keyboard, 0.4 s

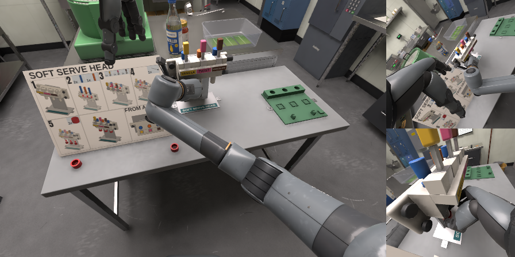R -25 429 575, -23 65 72, 97 8 24, 11, tips 17 27 123, 25 65 125, 6 45 63, -14 43 56. L -135 161 356, -6 100 -4, -19 -5 -98, 96, tips 17 13 122, 29 -106 123, 6 -107 125, -18 -107 121. Base. Head 0 50. Camera 553, 0 76 65, 100 0 0

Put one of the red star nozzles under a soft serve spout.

R> r9 x11
